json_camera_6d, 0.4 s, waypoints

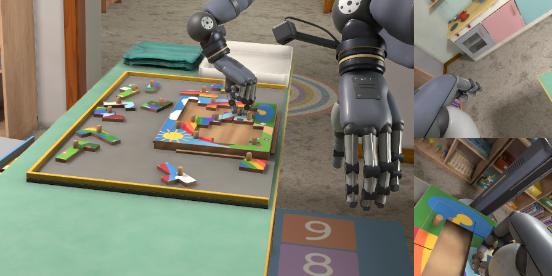R 80 -72 1693, -6 94 34, 95 16 -28, 1, tips 15 36 125, 16 60 125, 6 44 71, -10 41 63, -21 39 56. L 182 52 888, -5 93 37, -2 -37 93, 96, tips 15 12 123, 21 -106 124, 4 -106 125, -13 -107 122, -28 -104 102. Base. Camera 595, 5 -93 -37
{"right": {"position": [0.080, -0.072, 1.693], "rotation": [0.316, -0.307, 0.897, 0.947, 0.159, -0.279], "gripper": 0.001, "thumb": [0.015, 0.036, 0.125], "index": [0.016, 0.060, 0.125], "middle": [0.006, 0.044, 0.071], "ring": [-0.010, 0.041, 0.063], "little": [-0.021, 0.039, 0.056]}, "left": {"position": [0.182, 0.052, 0.888], "rotation": [-0.999, -0.035, -0.037, -0.021, -0.368, 0.930], "gripper": 0.096, "thumb": [0.015, 0.012, 0.123], "index": [0.021, -0.106, 0.124], "middle": [0.004, -0.106, 0.125], "ring": [-0.013, -0.107, 0.122], "little": [-0.028, -0.104, 0.102]}, "base": [0.000, 0.000, 0.000]}

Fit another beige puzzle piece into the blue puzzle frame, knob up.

{"right": {"position": [0.080, -0.074, 1.693], "rotation": [0.316, -0.307, 0.898, 0.947, 0.159, -0.279], "gripper": 0.005, "thumb": [0.015, 0.033, 0.125], "index": [0.015, 0.063, 0.125], "middle": [0.006, 0.044, 0.071], "ring": [-0.010, 0.041, 0.063], "little": [-0.021, 0.039, 0.058]}, "left": {"position": [0.181, 0.052, 0.888], "rotation": [-0.999, -0.036, -0.037, -0.021, -0.368, 0.930], "gripper": 0.096, "thumb": [0.015, 0.012, 0.123], "index": [0.021, -0.106, 0.124], "middle": [0.004, -0.106, 0.125], "ring": [-0.013, -0.107, 0.122], "little": [-0.028, -0.104, 0.102]}, "base": [0.000, 0.000, -0.001]}
